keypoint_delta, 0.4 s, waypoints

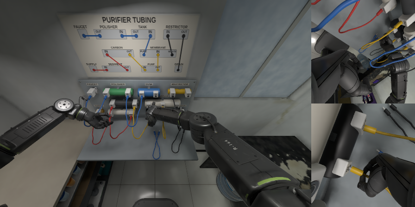R -62 633 485, -66 62 43, 66 75 -7, 0, tips 15 35 89, 15 48 91, 6 37 53, -9 36 47, -18 35 43. L -218 416 325, 100 -8 -3, -8 -100 2, 15, tips 14 -20 91, 14 -59 91, 5 -37 62, -9 -34 55, -18 -33 50. Base. Head 0 44. Camera 746, 0 69 73, 100 0 0

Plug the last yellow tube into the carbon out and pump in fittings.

R508502516494493499493494499t505524479i507470474m500500500r500500500l500500500 L500501502500500500500500499t500500500i499499500m500500500r500500500l500500500 B500500500 E500500
